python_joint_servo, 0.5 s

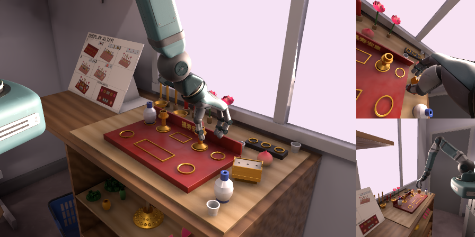R joints 35 41 121 -20 0, 485 -282 128, 1 0 -100, 81 -58 0, 35, tips 15 22 124, 23 72 125, 6 72 125. Torso joints 828. Base. Camera -196 -553 509, 80 43 -42, 48 -88 1
arm.servo_j([0.616, 0.719, 2.115, -0.342, 0.009])
arm.gripper.move(0.035)
arm.move_thumb(0.015, 0.022, 0.124)
arm.move_index(0.023, 0.072, 0.125)
arm.move_middle(0.006, 0.072, 0.125)
torso.move(0.828)
base.move(0.000, 0.000, 0.000)

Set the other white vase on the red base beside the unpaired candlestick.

arm.servo_j([0.828, 0.723, 2.175, -0.404, 0.003])
arm.move_index(0.023, 0.071, 0.125)
